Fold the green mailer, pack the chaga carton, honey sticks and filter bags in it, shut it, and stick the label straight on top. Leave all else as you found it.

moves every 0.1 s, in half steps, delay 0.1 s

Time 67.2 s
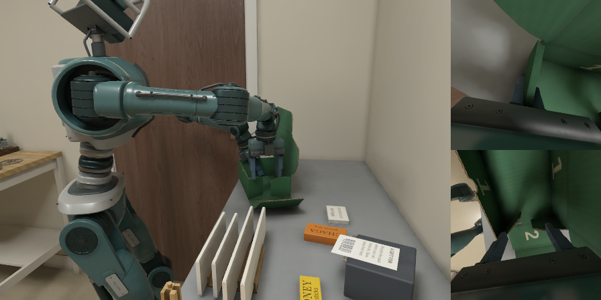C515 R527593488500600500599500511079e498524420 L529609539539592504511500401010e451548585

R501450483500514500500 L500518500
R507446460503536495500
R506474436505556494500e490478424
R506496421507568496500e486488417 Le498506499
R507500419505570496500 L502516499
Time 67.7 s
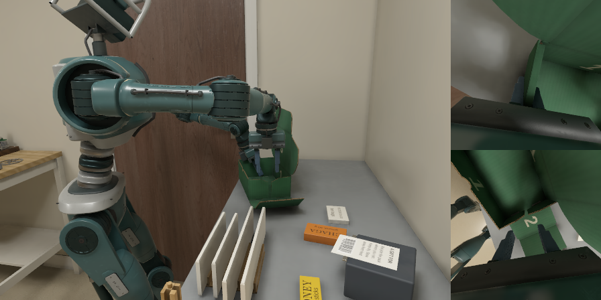C515 R527585478503600502598498481047e498520410 L529609539538592504511500401010e451548585

R505502417505570496500
R507498419505570494500
R505502419505570496500
R508504421505570496500
R513512419505570496500e468498441
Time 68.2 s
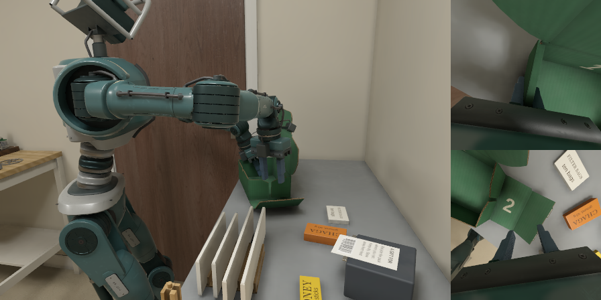C515 R528584456509600504568497426047e491519389 L529609539538592504511500401009e451548585

R518520420505570496500
R527528423505570496500
R529534431505564496500
R522524456501542498500
R509510483
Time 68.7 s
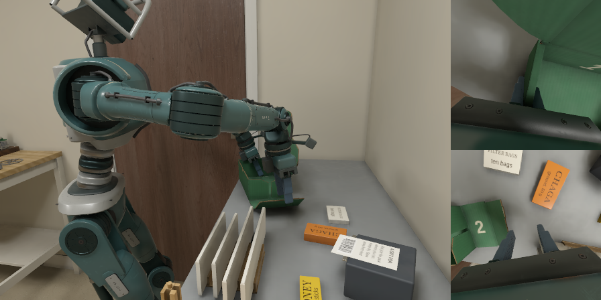C515 R533590436514599502514500401047e483521376 L529609539538592504511500401009e451548585

R502502499500502500500
hold
R502508501
R502538501
R502574501
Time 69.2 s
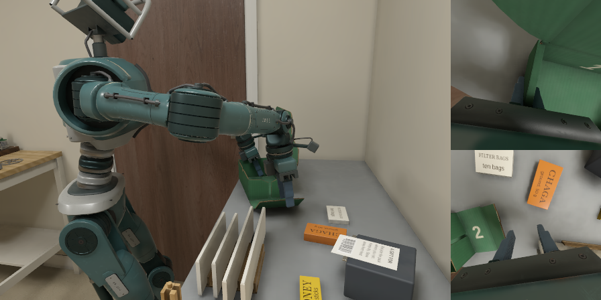C515 R534592436514599502511500401047e483522375 L529609539538592504511500401009e451548585

R501594502e506532515
R502588506e511530522
R500554521
R497520540
R496498557
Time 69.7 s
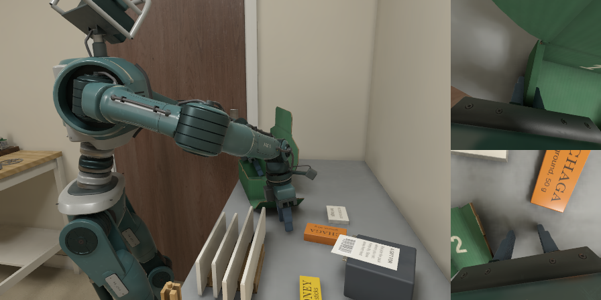C515 R534610439514599501511500401047e485529380 L529609539538592504511500401009e451548585

R496494562
R496482556
R499466544
R499446538
R500434535e513468517
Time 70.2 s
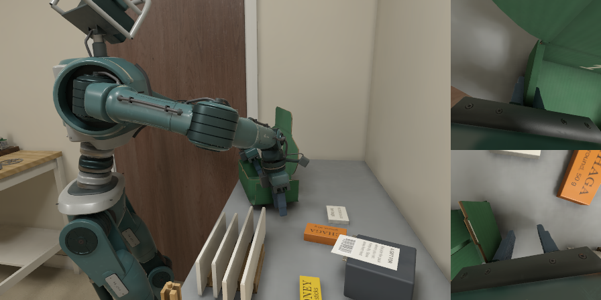C515 R532604452514599502511500401046e489529388 L529609539538592504511500401009e451548585

R500436535499500498500e513464517
R499442540501500496500
R500454554500500494500
R502462570502500491500
R503472580501500489500
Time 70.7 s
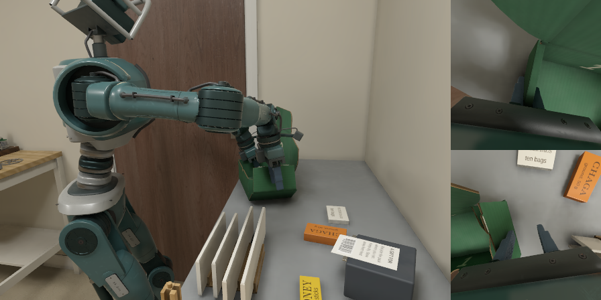C515 R531589463518598501511500401046e493522393 L529609539538592504511500401009e451549586

R506486582502502487500
R506502577502502487500
R505516567502500487500e512504555
R506530548500500487500
R506540534501500489500
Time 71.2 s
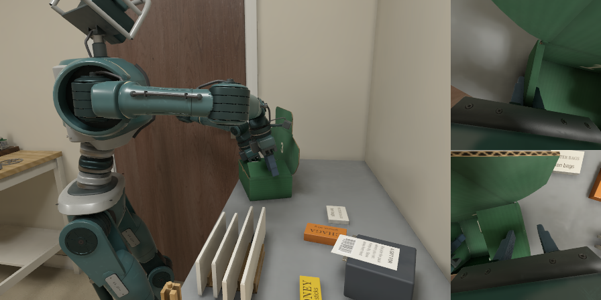C515 R532587483529596503511500401046e497522408 L529609539538592504511500401009e451548585

R506544534501500489500
R505544536501500489500
R504546526502500491500
R504550507500500492500
R504554486501500496500
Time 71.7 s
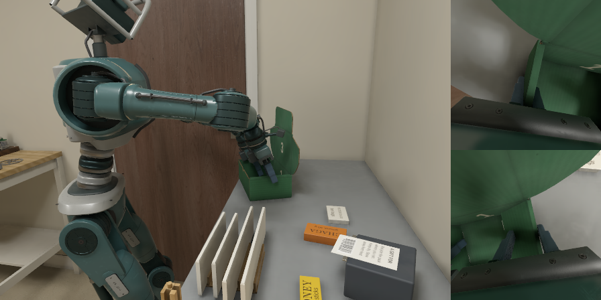C515 R533597490537593504510500401047e498527416 L529609539538592504511500401009e451548585

R504552472
R504534472
hold
hold
R502502499
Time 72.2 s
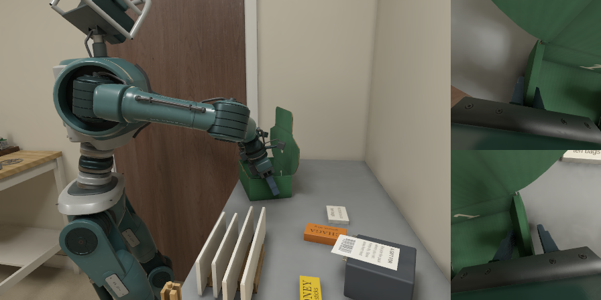C515 R533605486539592504510500401047e497532414 L529609539538592504511500401009e451548585

R504502499500500500462
R505506496500498500500
R507512496
R507512496
R507516489
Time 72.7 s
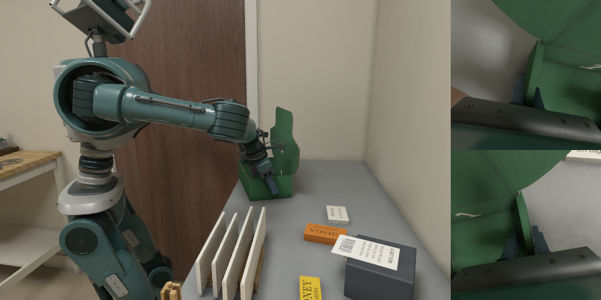C515 R533605487539592506512502401025e497532413 L529609539538593504511500401010e451548585

R507518489 L501516502
R506520492494500500500
R504518501
R502516501
R502522501e500502508
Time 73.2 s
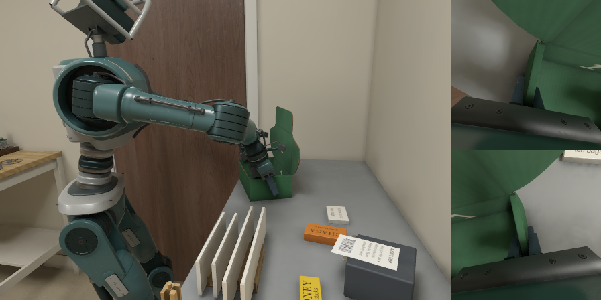C515 R534606485539592505512500401010e497533413 L529609539538593504511500401009e451548585

R502528501
R501532502
R500532500
R500532500
hold
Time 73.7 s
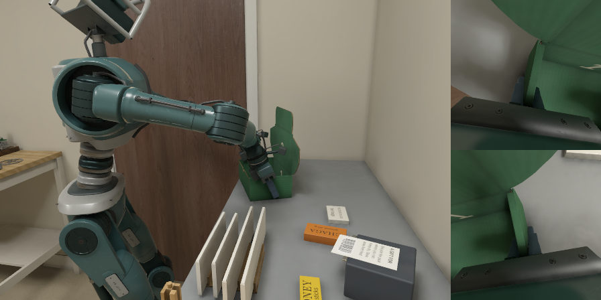C515 R534609485539592505511500401010e497533414 L529609539538593504511500401009e451548585

hold
hold
hold
R504512501 L509510502
R510500499 L520504503
R532498495 L537502499
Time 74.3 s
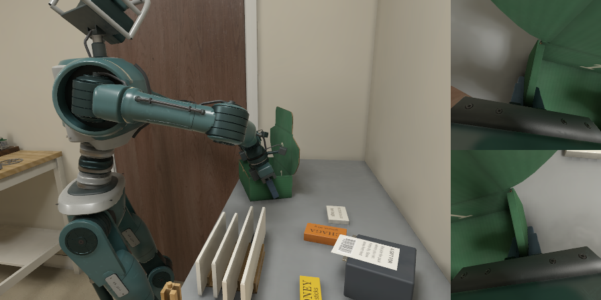C515 R534609485538592504511500401010e497533414 L529609539538593504511500401009e451549585

R547498490 L544502495
R537498491 L532502495
L515502500501498498500
hold
R501500498
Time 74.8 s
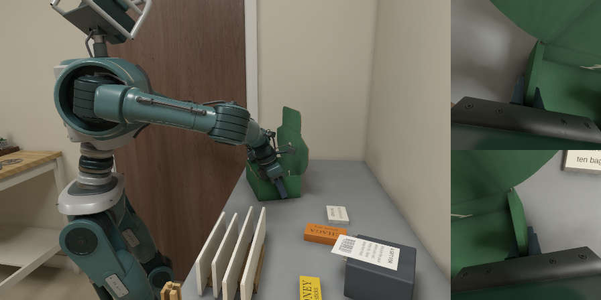C515 R541609484538592505512501401010e497533414 L536609538538592504511500401010e455548581

L500500500500500500500
hold
hold
hold
L500500500500500500500
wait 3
R502502499498502501531 L500500500500500500531
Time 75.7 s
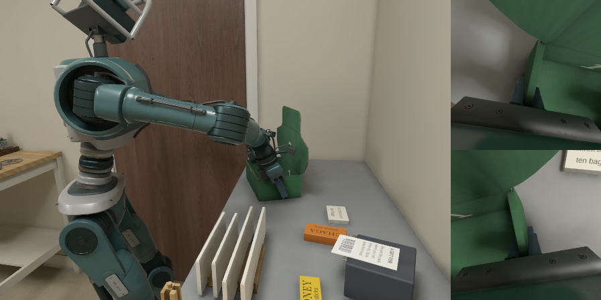C515 R541609484539592505512501401010e497533414 L536609537538593504511500401009e455548581

hold
R498502501500500500500
hold
hold
hold
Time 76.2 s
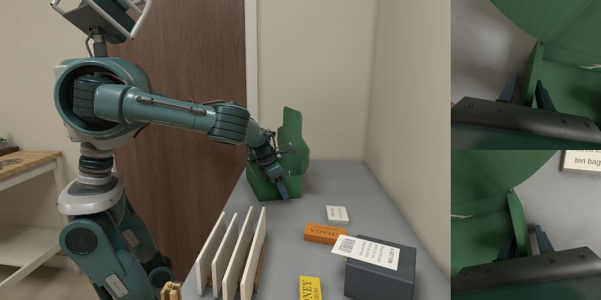C515 R541609484538592504511500401041e497533414 L536609537538593504511500401040e455548581

hold
R489476499 L492478500501500498500
R472436498 L475444499
R464402498 L464416498499498498500
R461396497e503446476 L463408496
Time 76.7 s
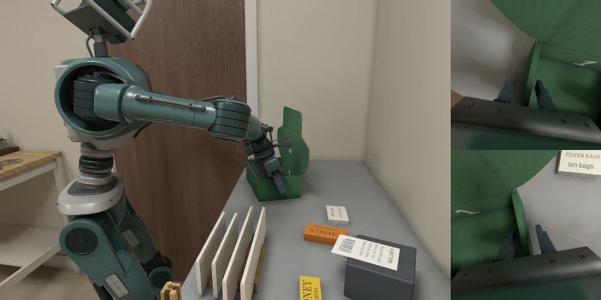C515 R537600483538592505511500401041e497530412 L533601537539592504511500401040e454547583

R474402483500502500500e500444471 L470406497
R489408464501504502500e496448457 L477400499
R501434433501512510500e487464441 L463412509499500504500e493462525
R509468403501522518500e478484427 L435440526500498513500
R519488388502528522500e473492424 L414464540497496518500
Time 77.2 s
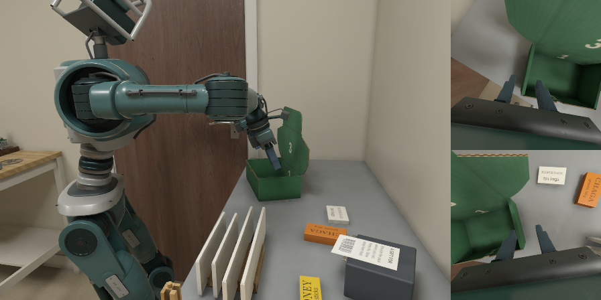C515 R533578473535594503505501400041e496518401 L523577538537593504512500401040e452538590

R521502381502528522500e470500428 L399490545496496522500
R531502386502528522500e471500438 L397500545496496522500
R540502388502528522500e476500453 L395502546497496524500
R548502394502528520500 L395502546497494524500
R556504400502526520500 L397502545498494521500
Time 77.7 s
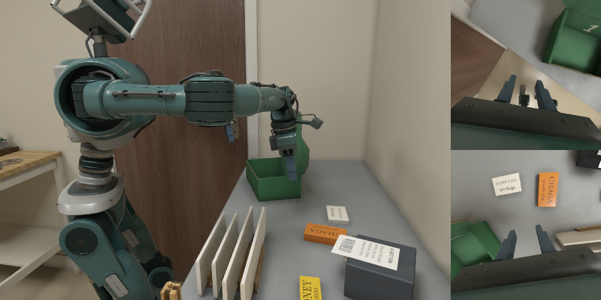C515 R541578443515599499479503402041e488517384 L497574550520598503516500401040e437532602

R560512409504526520500 L422504534498496515500
R560526415504526520500 L463504517498498509500
R546552438500518515500
R526578467 L500502500
R509570489
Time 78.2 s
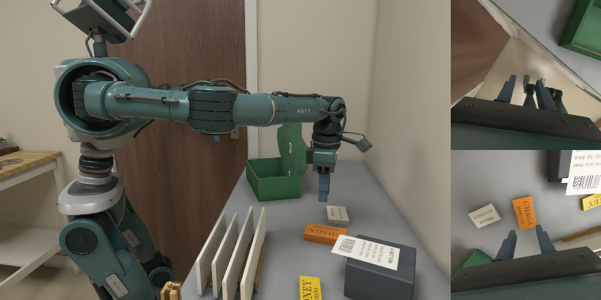C515 R555585423499600500460500408041e489521386 L484575556511599502518500402040e425530608

R501536498499500498500e501510504
hold
hold
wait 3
L498498501
hold
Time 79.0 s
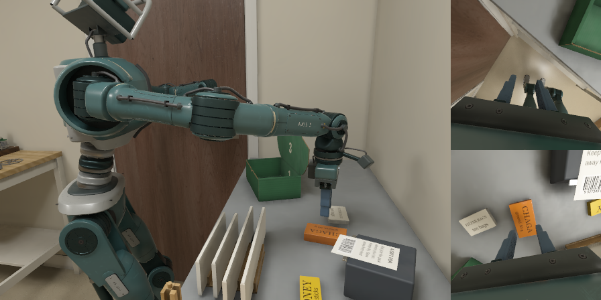C515 R556592422500600500460500408041e490524387 L484575556510599502518500402040e425530608

hold
R500500500500500500540
R500500500500500500540
R500500500500500500540
R500500500500500500532
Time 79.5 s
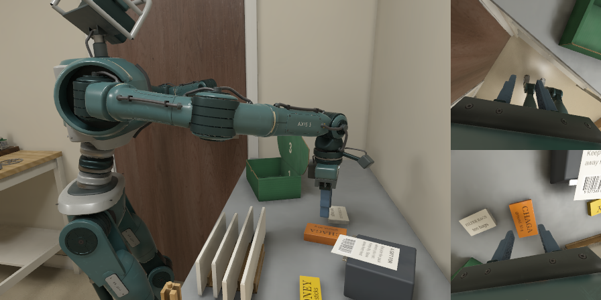C515 R556592422500600500460500408055e490524387 L484574556510599502518500402040e425530608

hold
hold
hold
hold
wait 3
R502522501
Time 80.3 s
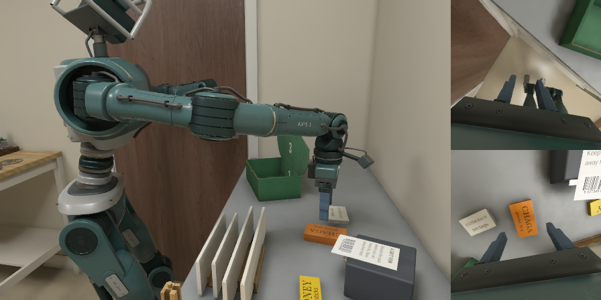C515 R556592422500600500460500408082e490524387 L484575556510599502518500402040e425530608

R507554502
R506570500
R504562501
R502550499 L499500498
R501546502
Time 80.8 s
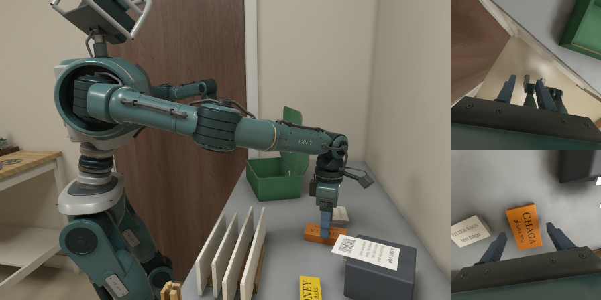C515 R557605422500600500460500408082e491530391 L484575556510599502518500402040e425530608

R498534501
R500514500
R500502500
hold
R500500500500500500497
hold
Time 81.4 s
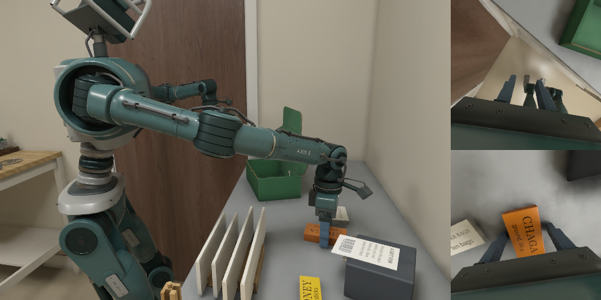C515 R557611422500600500460500408082e491534393 L484575556510599502518500402040e425530608

hold
R500500500500500500497
hold
R500500500500500500497
hold
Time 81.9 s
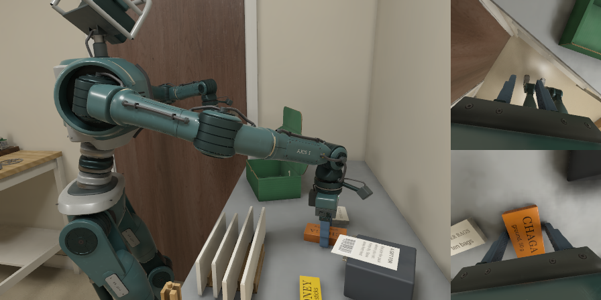C515 R557611422500600500460500408076e491534393 L484575556510599502518500402040e425530608

R500500500500500500497
hold
R500500500500500500497
hold
R500500500500500500497
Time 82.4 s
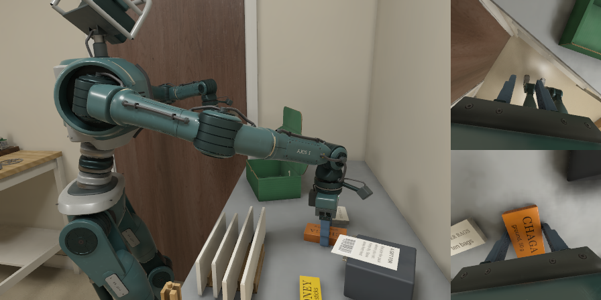C515 R557611422500600500460500408067e491534393 L484575556510599502518500402040e425530608

hold
R500500500500500500497
hold
R500500500500500500497
hold
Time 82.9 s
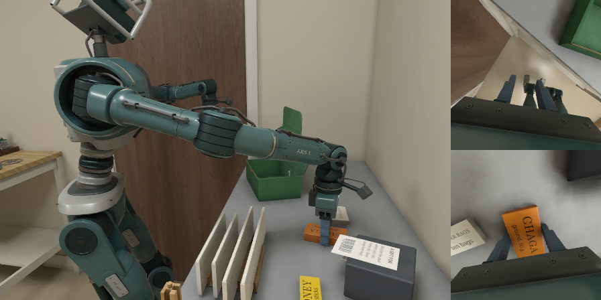C515 R557611422500600500460500408061e491534393 L484575556510599502518500402040e425530608

R500500500500500500497
hold
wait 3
R500454500
R500408500e501450477
R501382502e498438473
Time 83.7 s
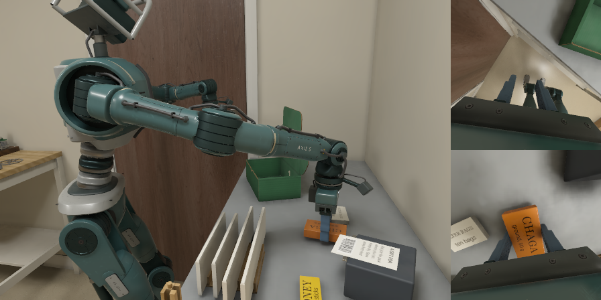C515 R557605423500600500460500408057e491533392 L484575556510599502518500402040e425530608

R493388511e498446480
R477402528500496500500e494458479
R460420547500490500500e495462483
R445448567500484500500
R436474580501480502500
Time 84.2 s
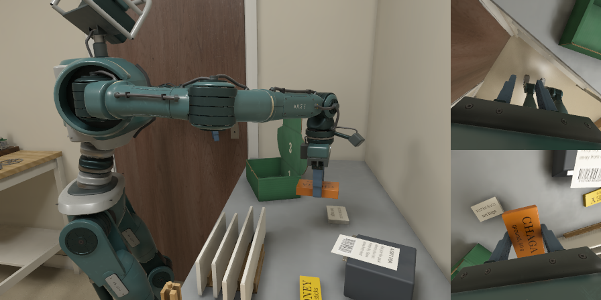C515 R551580430501600500464500407057e490519386 L484575556510599502518500402040e425530608

R440490591501478502500
R446498598500478500500
R458502604500478500500
R472502609500478500500e528498567
R489500610501480502500e528498579
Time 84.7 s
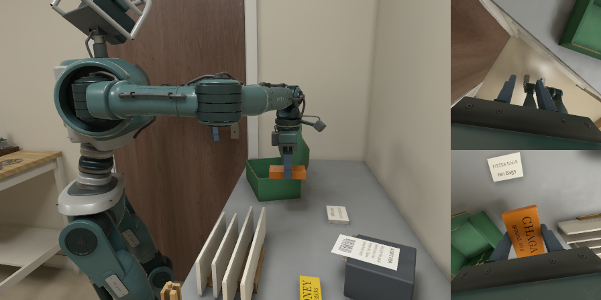C515 R536578454500600499484499401057e492518391 L484574556510599502518500402040e425530608

R498500613502480501500e528502594
R502500612502480499500e523502599
R504500611500480500500e517500606
R504504611500478500500 Le500498500
R505512607500476500500
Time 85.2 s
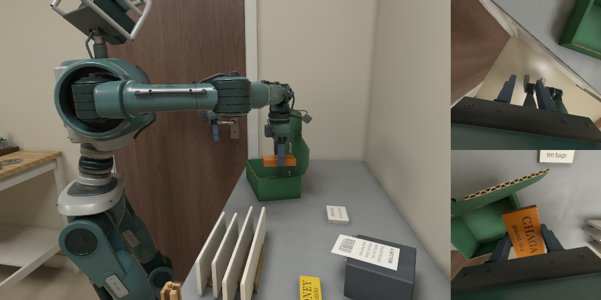C515 R536578484499600499502499400057e499518416 L484575556510599502518500402040e425530608

R503532580502484499500
R502550548
R502538520
R502514506
hold
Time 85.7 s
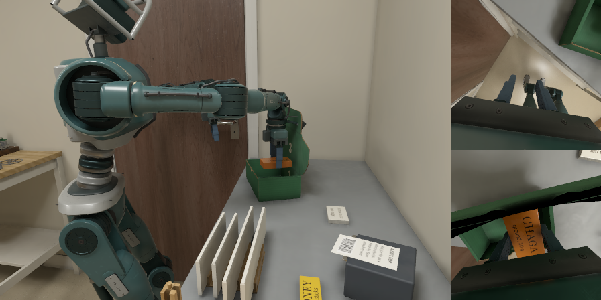C515 R537586499500600500511500401057e498522435 L484575556510599502518500402040e425530608

hold
R504538499
R508576500
R509594502
R507588502
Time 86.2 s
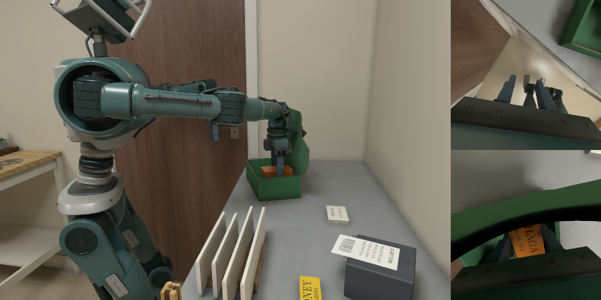C515 R538596499500600500511500401057e497527437 L484575556510599502518500402040e425530608

R504572499
R502554499
R502528499
hold
hold
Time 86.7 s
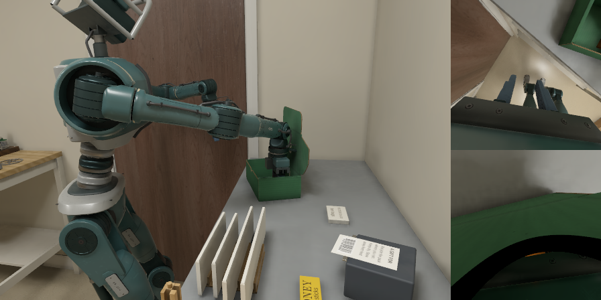C515 R539610499500600500511500401057e494536442 L484575556510599502518500402040e425530608

R500500500500500500513
hold
hold
hold
hold
R500494500
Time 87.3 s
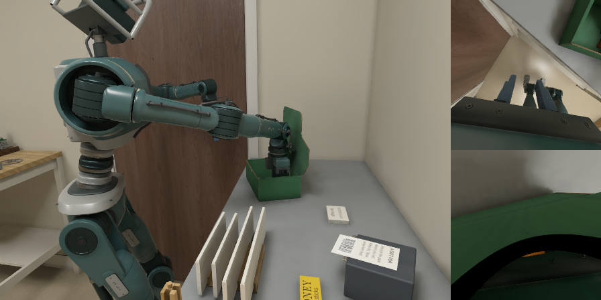C515 R539610499500600500511500401070e494536442 L484575556510599502518500402040e425530608

R500484500
R498446501
R496410499e517446474
R496386499
R494390493
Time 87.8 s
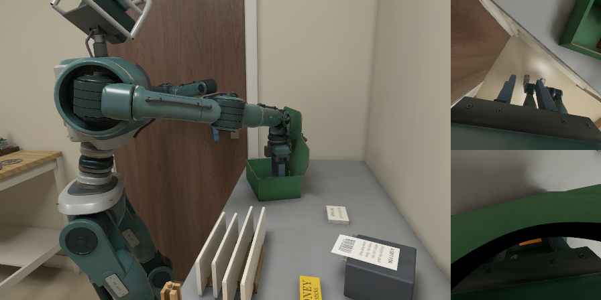C515 R538596499500600500511500401070e496530438 L484574556510599502518500402040e425529608

R495408470500494500500
R495428441501488498500
R496460409503478497500e506474394
R497484390505468496500e497482380
R496498380505466496500
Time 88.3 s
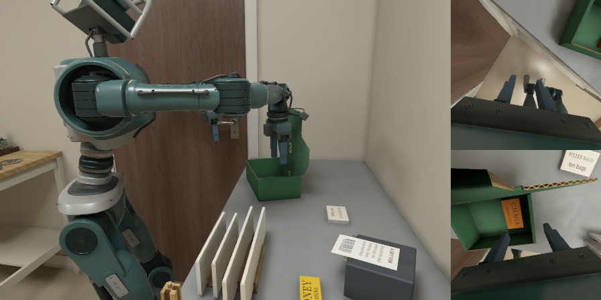C515 R537578485502600502523501403070e499519421 L484575556510599502518500402040e425530608

R494500381505468494500
R493500379503468495500
R495502378503468495500
R496502380505470496500
R493500379505470496500e441494401
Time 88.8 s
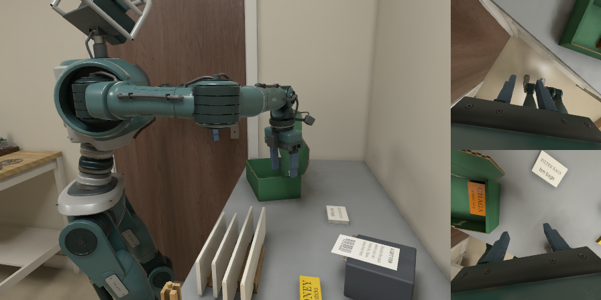C515 R535578453506600508551504414070e491519389 L484575556510599502518500402040e425530608

R493500379503468495500
R493500379503468495500
R493502379503468497500
R494500381503468497500
R494500381505468494500
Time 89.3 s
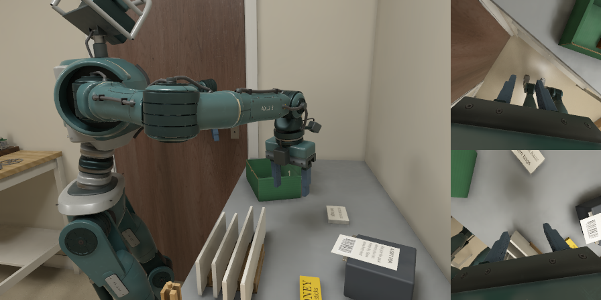C515 R534578421507599514573504432070e474519366 L484575556510599502518500402040e425530608

R494498381505468494500
R491500379503468495500
R493500379503468495500
R491502379505468496500
R492504381505468496500
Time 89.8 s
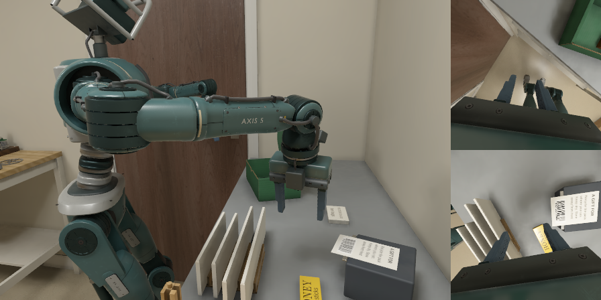C515 R532578390508598520590502456070e458519354 L484575556510599502518500402040e425530608

R493514385505468494500e477494486
R492532398503470495500
R495560433501480498500
R497580470
R500558492
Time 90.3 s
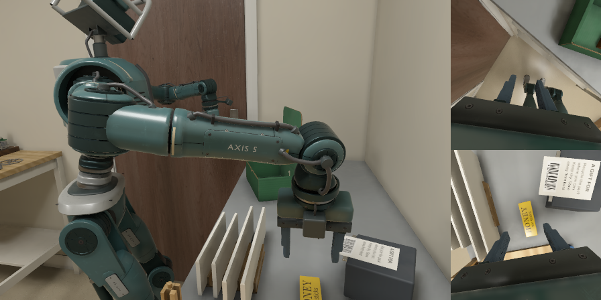C515 R530587365506597526597500477070e453519352 L484574556510599502518500402040e425530608

R500522500
R500502500
hold
R501506502500500500492
R505532509
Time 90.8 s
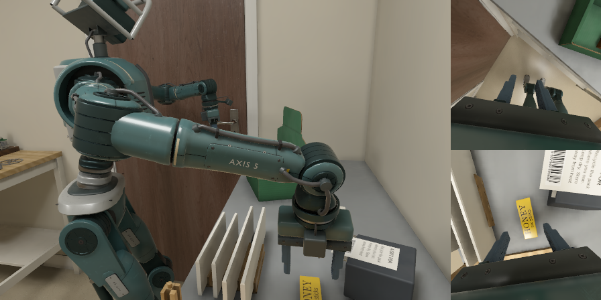C515 R531592365506597525597500477070e454521353 L484575556510599502518500402040e425530608

R509560516
R509566516
R506556515
R504546513
R501540510
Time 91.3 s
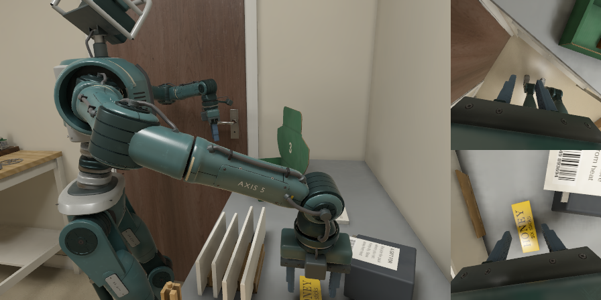C515 R532606368506597525597500477062e459525355 L484575556510599502518500402040e425530608

R502526506
R501510502
hold
hold
R500498500500500500497
hold
